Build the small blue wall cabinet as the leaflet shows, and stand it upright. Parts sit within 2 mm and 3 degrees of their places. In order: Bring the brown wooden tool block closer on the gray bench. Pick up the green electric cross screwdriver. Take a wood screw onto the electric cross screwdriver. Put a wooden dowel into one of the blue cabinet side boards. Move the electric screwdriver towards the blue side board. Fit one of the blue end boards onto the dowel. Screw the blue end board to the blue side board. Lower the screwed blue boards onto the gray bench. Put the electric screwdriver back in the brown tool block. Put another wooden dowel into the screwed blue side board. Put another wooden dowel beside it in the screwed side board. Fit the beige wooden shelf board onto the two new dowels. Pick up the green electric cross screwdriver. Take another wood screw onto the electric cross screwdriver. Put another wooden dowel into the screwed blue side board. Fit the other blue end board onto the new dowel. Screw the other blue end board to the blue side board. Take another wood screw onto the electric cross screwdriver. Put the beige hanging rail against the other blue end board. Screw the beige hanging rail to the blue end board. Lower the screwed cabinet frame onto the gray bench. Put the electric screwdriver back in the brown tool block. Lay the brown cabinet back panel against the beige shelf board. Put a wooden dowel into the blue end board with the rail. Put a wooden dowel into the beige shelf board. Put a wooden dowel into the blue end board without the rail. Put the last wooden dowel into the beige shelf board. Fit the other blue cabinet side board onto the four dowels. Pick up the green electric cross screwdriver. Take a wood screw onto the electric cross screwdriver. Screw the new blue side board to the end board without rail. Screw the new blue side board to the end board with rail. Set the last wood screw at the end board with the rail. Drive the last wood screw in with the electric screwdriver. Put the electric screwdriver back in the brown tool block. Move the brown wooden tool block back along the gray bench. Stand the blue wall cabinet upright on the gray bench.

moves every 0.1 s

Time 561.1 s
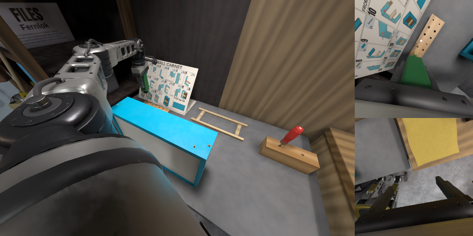C544 R614555219501600499582499443110e602523152 L449592416500600504477504403042e438532343 E550544

L502499500
hold
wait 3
L500499500
L500500501
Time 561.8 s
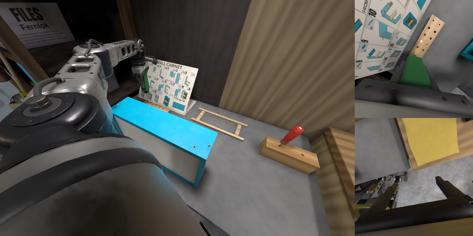C544 R614555219501600499582499443110e602523152 L449592416501600504477504403042e438532343 E550544

hold
L500500500
L499500500
L499501500
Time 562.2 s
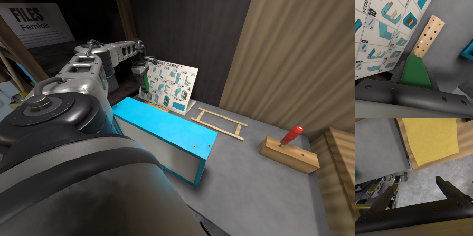C544 R614555219501600499582499443110e602523152 L449592417501600504477504403042e438532343 E550544

hold
hold
hold
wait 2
L499500500
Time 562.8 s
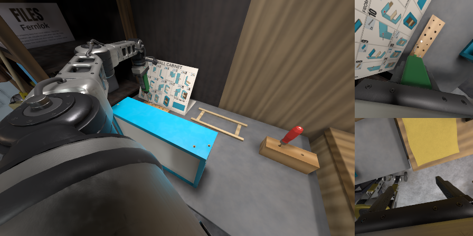C544 R614555219501600500582499443110e602523152 L449592417501600504477504403042e439532343 E550544

hold
hold
hold
hold
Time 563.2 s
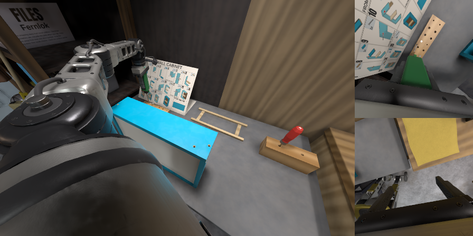C544 R614555219501600499582499443110e602523152 L449592417501600504477504403042e438532343 E550544

L500500500
L500499500
hold
L500498500
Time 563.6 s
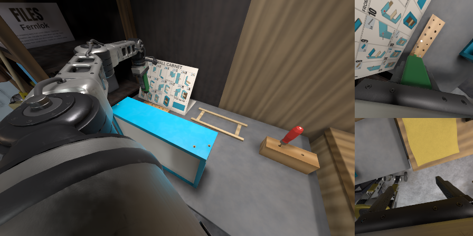C544 R614555219501600499582499443110e602523152 L449592417501600504477504403042e438532343 E550544

L501497500
hold
L502498499
hold
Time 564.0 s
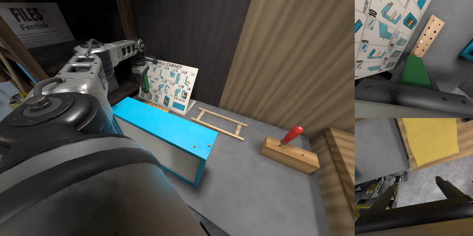C544 R614555219501600499582499443110e602523152 L449592416500600504477504403042e438532343 E550544

hold
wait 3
L501500500
hold
L500500500
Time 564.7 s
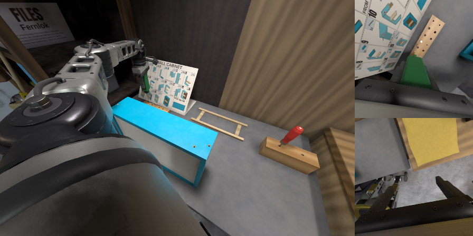C544 R614555219501600499582499443110e602523152 L450592416500600504477504403042e438532343 E550544

L500500499
L500501499
hold
L500501500
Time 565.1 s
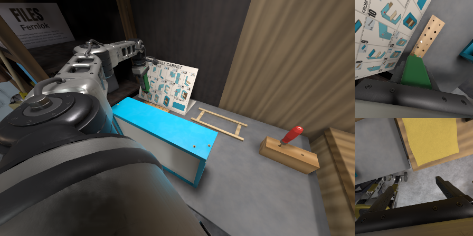C544 R614555219501600500582499443110e602523152 L449592416500600504477504403042e438532343 E550544

hold
hold
hold
L500500500
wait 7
L500499500
L500498500
hold
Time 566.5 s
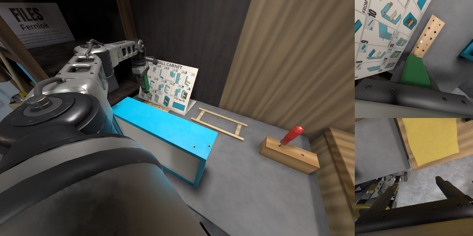C544 R614555219501600499582499443110e602523152 L449592416500600503477504403042e438532343 E550544

L500498499
hold
L500498499
hold
hold
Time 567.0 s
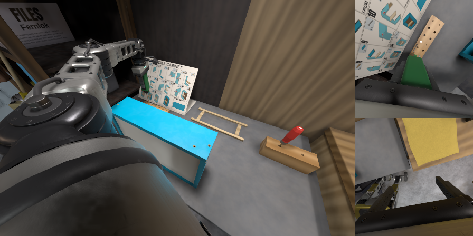C544 R614555219501600499582499443110e602523152 L450592416501600504477504403042e438532343 E550544

L500499499
hold
hold
L500500500
hold
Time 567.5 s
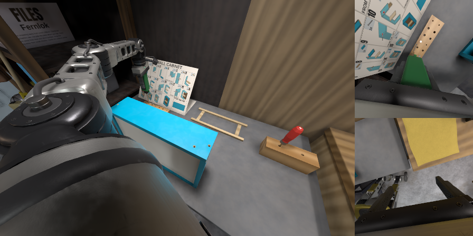C544 R614555219501600499582499443110e602523152 L449592416501600504477504403042e437532343 E550544

L501501500
hold
L500501500
hold
hold
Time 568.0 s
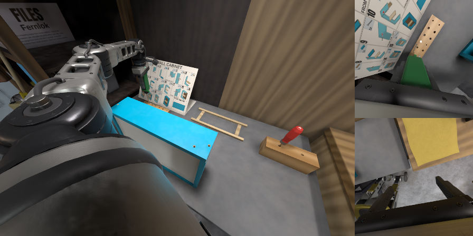C544 R614555219501600500582499443110e602523152 L449592416500600504477504403042e438532343 E550544

hold
hold
hold
L500500500
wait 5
L500499500
hold
L500498500
L500497500
hold
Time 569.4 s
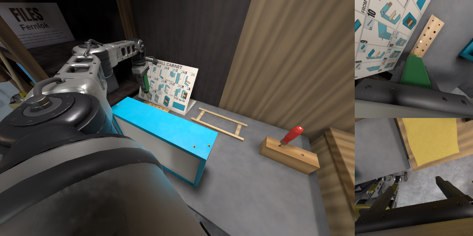C544 R614555219501600499582499443110e602523152 L449592416500600504477504403042e437532343 E550544

hold
L500499499
hold
hold
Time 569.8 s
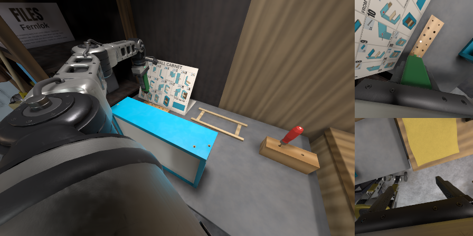C544 R614555219501600499582499443110e602523152 L449592416501600504477504403042e437532343 E550544

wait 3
L500500500
hold
L500501500
hold
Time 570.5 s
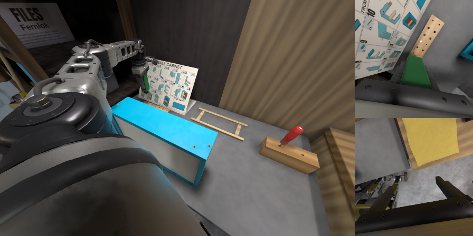C544 R614555219501600499582499443110e602523152 L449592416501600504477504403042e437532343 E550544

L500501499
hold
hold
hold
L500500500
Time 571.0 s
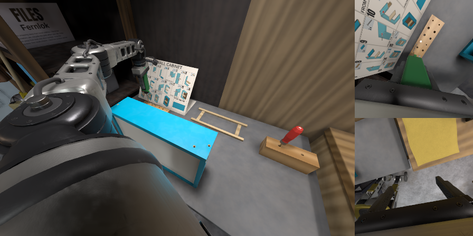C544 R614555219501600500582499443110e602523152 L449592416500600504477504403042e437532343 E550544

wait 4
L500501500
hold
L500500500
L500499500
hold
L500498500
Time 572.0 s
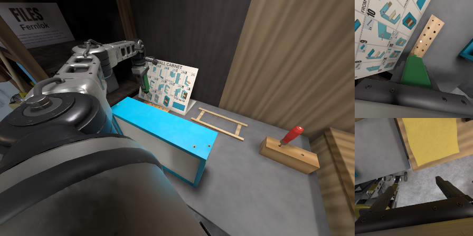C544 R614555219501600499582499443110e602523152 L449592416500600504477504403042e437532343 E550544

hold
L500498500
L499498500
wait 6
L500500499
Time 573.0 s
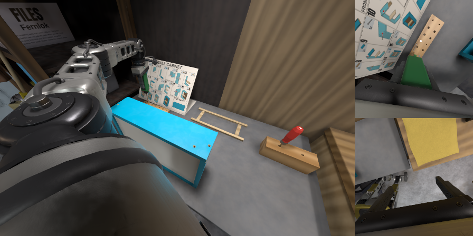C544 R614555219501600499582499443110e602523152 L449592416501600504477504403042e437532343 E550544

hold
L500501500
hold
L500501500
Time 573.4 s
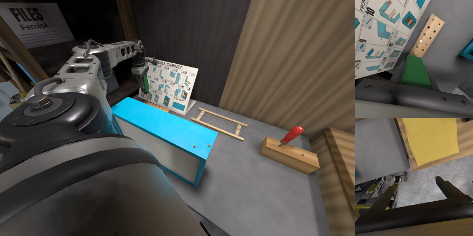C544 R614555219501600499582499443110e602523152 L449593416500600504477504403042e437532343 E550544

hold
L500501500
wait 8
L500499500
hold
hold
hold
hold
L500500500
L500501500
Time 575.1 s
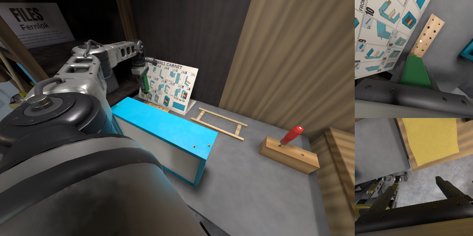C544 R614555219501600500582499443110e602523152 L449593416501600504477504403042e437532343 E550544

hold
L500502500
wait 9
L500502501
hold
hold
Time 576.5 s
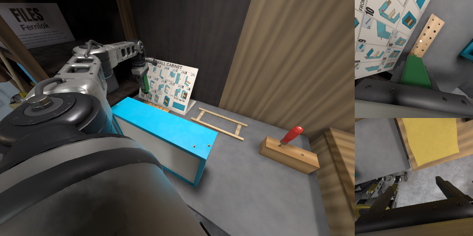C544 R614555219501600500582499443110e602523152 L449593416501600503477504403042e437532343 E550544

hold
hold
hold
L500501500
L499500500
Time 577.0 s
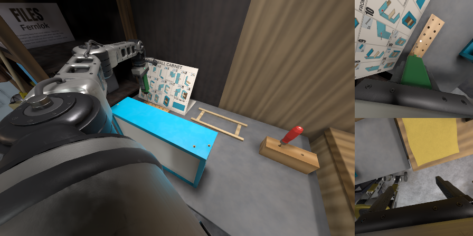C544 R614555219501600500582499443110e602523152 L449593416500600504477504403042e437532343 E550544

hold
hold
L500499500
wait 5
L500500500
hold
hold
hold
L500499500
hold
hold
hold
hold
L500500500
hold
hold
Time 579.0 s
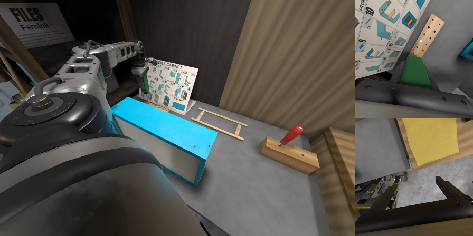C544 R614555219501600499582499443110e602523152 L449593416501600504477504403042e437532343 E550544

L500499500
hold
hold
hold
hold
hold
L500500500
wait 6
L500499500
hold
hold
hold
L500498500
hold
L500497500
hold
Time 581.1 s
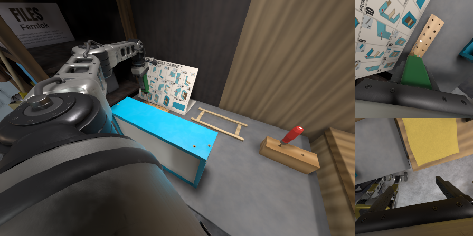C544 R614555219501600499582499443110e602523152 L449593416501600503477503403042e437532342 E550544

L500496499
L500497499
L500497500
hold
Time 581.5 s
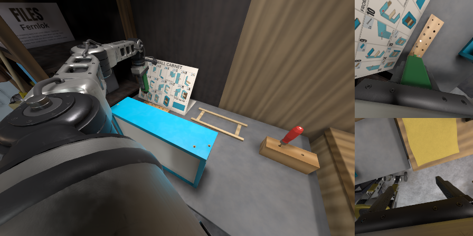C544 R614555219501600499582499443110e602523152 L449592416501600504477504403042e437532342 E550544

L500497500
hold
L500497500
hold
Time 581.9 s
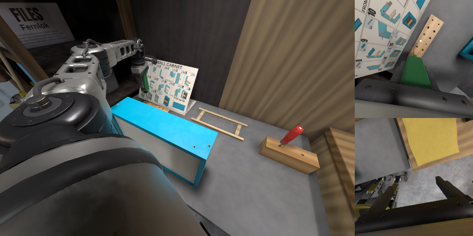C544 R614555219501600499582499443110e602523152 L449591416501600504477504403042e437532342 E550544

L500497500
hold
L500497499
hold
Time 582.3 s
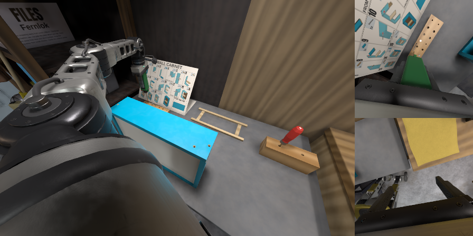C544 R614555219501600499582499443110e602523152 L449591416500600504477504403042e437532342 E550544

L500497500
hold
L500497500
hold
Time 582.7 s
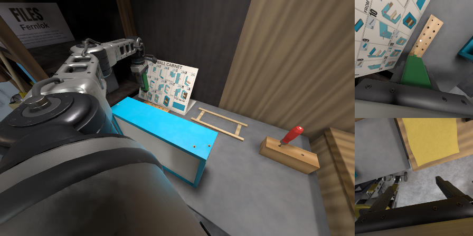C544 R614555219501600499582499443110e602523152 L449590416500600504477504403042e437531342 E550544

L500497499
L501497500500500501500
L501497500
hold
